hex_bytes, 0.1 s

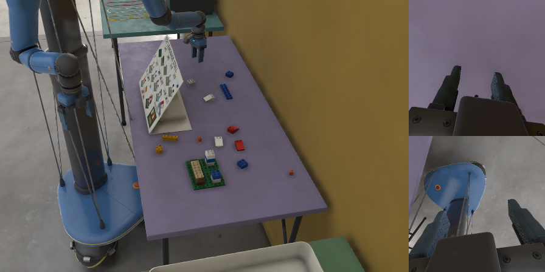R -411 944 1179, 0 100 0, -62 0 -79, 94. L 9 1147 1997, 0 100 0, 59 0 -81, 49. Base. Camera 1969, 3 65 76, 100 -4 0

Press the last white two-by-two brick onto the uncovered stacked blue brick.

8008008008008008000008038FF7B8803804828793800800800
